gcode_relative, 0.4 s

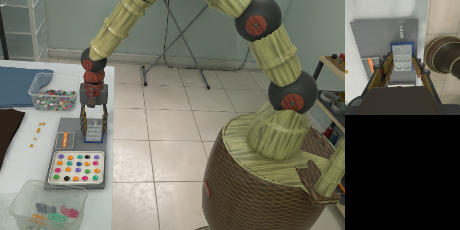R 564 -291 785, 0 -1 -100, -100 6 0, 53. Base. Camera 559 649 1527, -24 -79 -57, -97 19 14

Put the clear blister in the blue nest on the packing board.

G91 G1 X0.2 Y1.7 Z0.2 A0.2 B-0.3 C0.6 S45.5
